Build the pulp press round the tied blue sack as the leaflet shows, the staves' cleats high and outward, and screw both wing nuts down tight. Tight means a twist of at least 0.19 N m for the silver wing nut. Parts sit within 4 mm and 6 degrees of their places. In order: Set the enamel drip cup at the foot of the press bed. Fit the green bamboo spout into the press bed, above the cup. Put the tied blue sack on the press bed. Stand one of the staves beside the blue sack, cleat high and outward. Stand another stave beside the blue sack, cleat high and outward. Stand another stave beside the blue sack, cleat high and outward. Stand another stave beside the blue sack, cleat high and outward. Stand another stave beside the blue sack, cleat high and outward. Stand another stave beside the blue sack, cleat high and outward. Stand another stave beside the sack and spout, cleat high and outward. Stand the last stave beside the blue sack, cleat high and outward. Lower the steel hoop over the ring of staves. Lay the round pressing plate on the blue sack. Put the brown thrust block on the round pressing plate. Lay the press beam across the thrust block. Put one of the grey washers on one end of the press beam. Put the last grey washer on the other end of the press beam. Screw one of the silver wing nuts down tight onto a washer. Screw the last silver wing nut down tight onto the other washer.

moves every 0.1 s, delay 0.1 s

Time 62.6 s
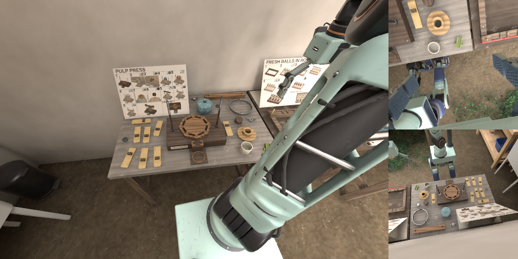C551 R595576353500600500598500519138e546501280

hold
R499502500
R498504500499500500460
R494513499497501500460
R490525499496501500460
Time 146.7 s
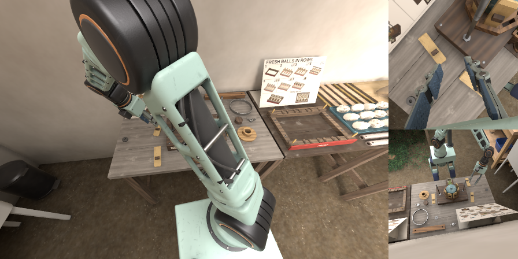C551 R449625360522594528591491459046e489512292

R507540460493471506500
R506537466495475505500
R506533472496480504500
R504525481497486503500
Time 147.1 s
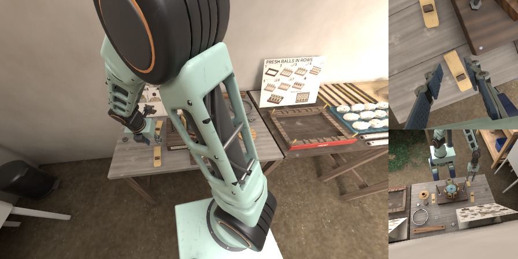C551 R452642343503597524600496502046e495509290

R503516488497492502500
R502509494498496501500
R501504498
hold
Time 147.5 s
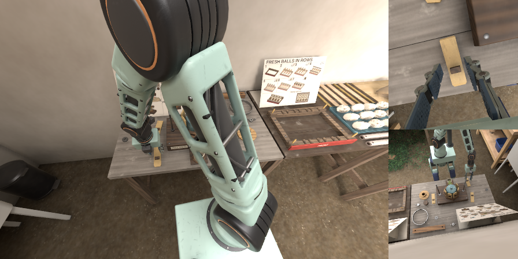C551 R453650337496598521599500517046e495510292

R500500500500500500500
hold
R500501500
R500504500
R500508501
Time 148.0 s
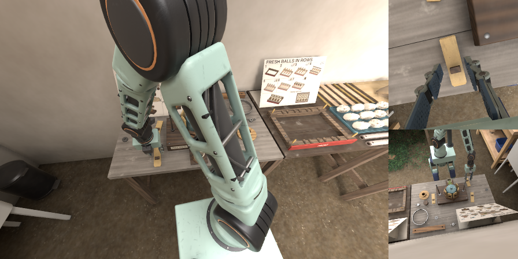C551 R453651337496598521598500517046e495510292

R499513501
R499516501
R500516500
R500513500
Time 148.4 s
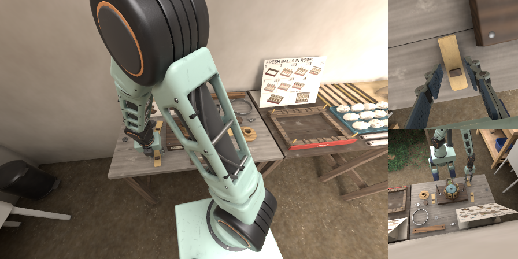C551 R453657338496598520599500517046e491513294

R500508500
R500504500
hold
hold
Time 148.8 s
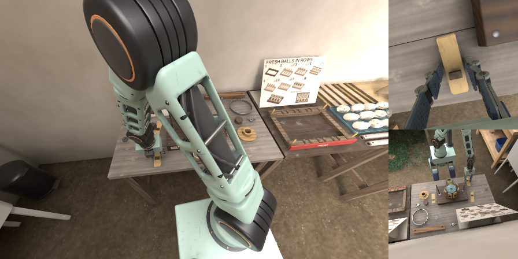C551 R453660337496598520598500517046e488515295

hold
R500500500500500500481
hold
hold
hold
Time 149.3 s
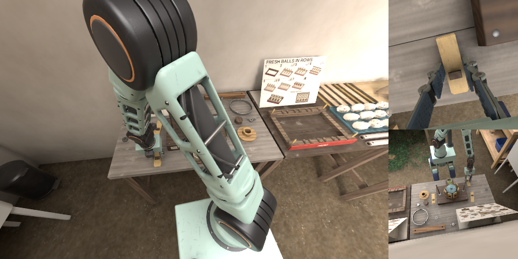C551 R453660337496598520598500517037e488515295

hold
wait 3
R500496500
R500492500
R501485500
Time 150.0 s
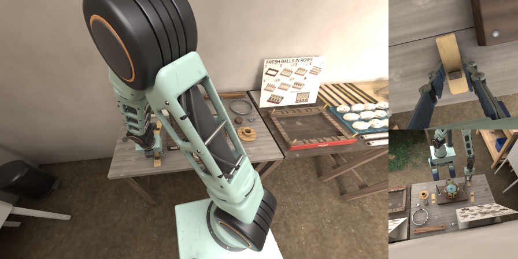C551 R453660337496598521598500517035e489514295

R501478501499501501500
R501469502496503503500
R503462503493506505500
R509458505488512509500
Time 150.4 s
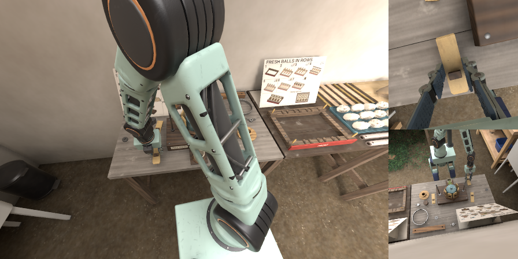C551 R453650338495598519599502515035e497510294

R514459506484517513500
R521462506480520516500
R527465505478523518500
R534470503478524519500
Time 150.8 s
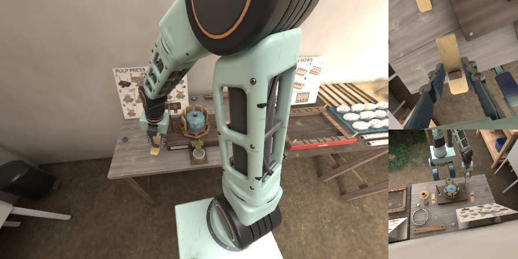C551 R460632340480598500597520490035e517504292

R541474501478525520500
R546479500480524520500
R549482499481524519500
R552485500482523518500
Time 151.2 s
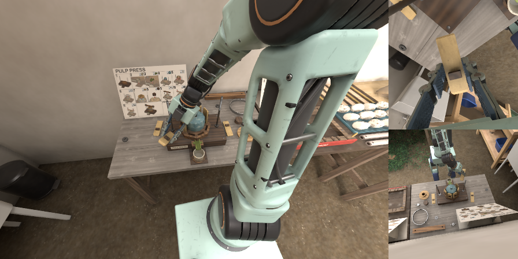C551 R477621341450585484578536448035e529502290

R554487501482523518500
R554490505482523518500
R553492510482523518500
R550495518483523518500
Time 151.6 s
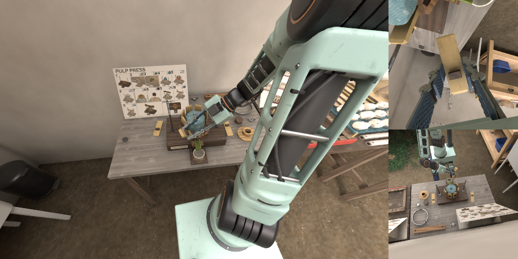C551 R500615342424563487543535417035e541504294

R547498525484524518500
R540501534484524518500
R533505540485524517500
R523512541488521515500
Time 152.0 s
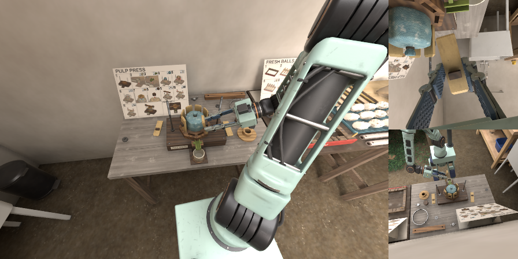C551 R519613352408539504504519402035e557514307

R512517536491517513500
R501521527494512509500
R495524518497508505500
R493523510
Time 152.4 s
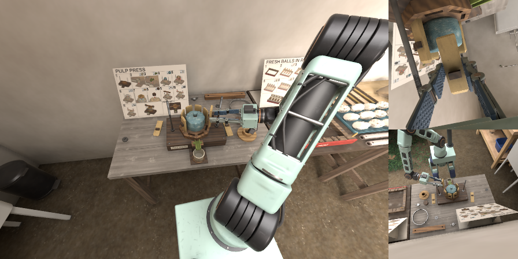C551 R526620367405522523477502403035e568527317

R493519504
R495512501
R498507500499500500500
hold
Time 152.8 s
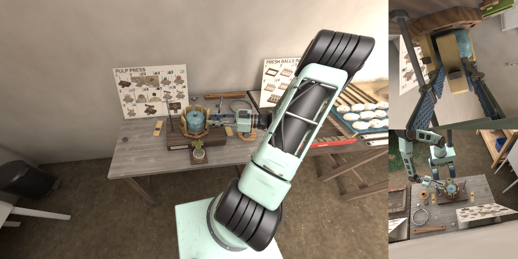C551 R524627370406520526474501403035e570533322

R500501500
hold
hold
R499501500
R499502501
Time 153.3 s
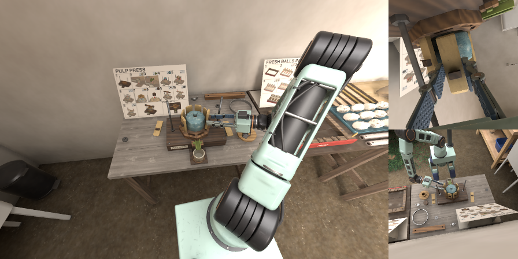C551 R523628370406521526474500403035e571533323

R499503501500501500500
R499504501
R499505500500501499500
R500506500
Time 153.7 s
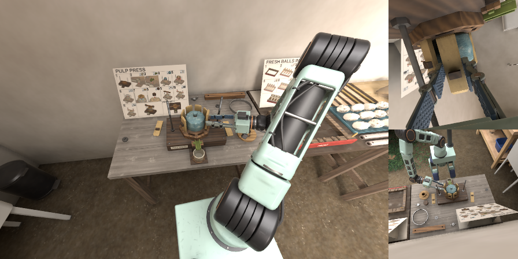C551 R523630371406521527473500404035e571534323

R500508499
R500511500
R500512500
R500511500
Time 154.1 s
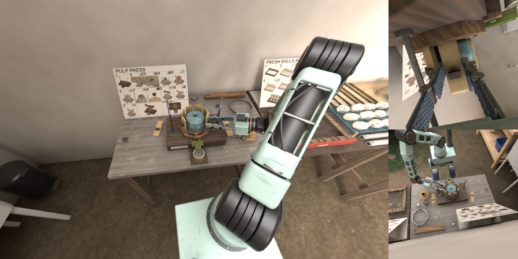C551 R523634371406521527473500404035e572536325

R500508500
R500505500
hold
hold
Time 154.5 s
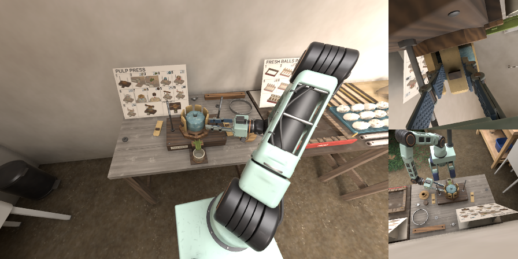C551 R523637371406521527473501404035e573539326

R500502500500500500515
R500502500500500500505
hold
hold
